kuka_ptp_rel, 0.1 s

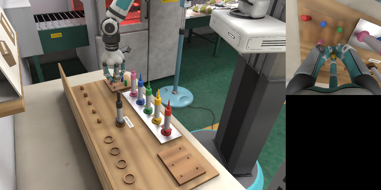R joints 1 53 94 0 32 -77, 618 -8 80, 0 0 -100, 23 97 0, 7, tips 0 -12 146, 12 -4 146, 7 10 146, -6 9 147, -10 -3 146. Torso joints 789. Base. Camera 554 879 588, -7 -82 -56, -100 8 1

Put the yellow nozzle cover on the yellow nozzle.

PTP_REL {A1 -0.62, A2 -2.97, A3 1.71, A4 -0.01, A5 1.22, A6 1.47}
GRIP(0.0)
